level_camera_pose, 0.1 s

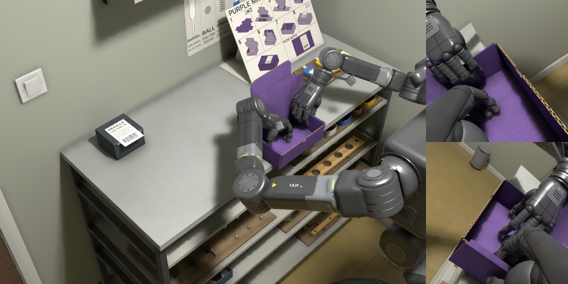R 288 1236 1416, 0 100 0, -74 0 -68, 4, tips 16 39 123, 22 57 124, 4 58 125, -12 59 121, -27 59 109. L 182 1256 1323, 6 100 -6, -74 0 -67, 69, tips 15 -5 125, 21 -88 126, 4 -90 125, -12 -90 121, -27 -91 109. Base. Camera 2177, -2 68 73, 100 3 0
R572809604500600500426500432004t500500500i500500500m500500500r500500500l500500500 L546814581506600494426500433069t500500500i500500500m500500500r500500500l500500500 B500500500

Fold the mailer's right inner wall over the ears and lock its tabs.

R572809604500600500426500433000t501521491i498485494m501491496r500499500l500499500 L547800580507600494426501433070t499500500i500499500m500501500r500501500
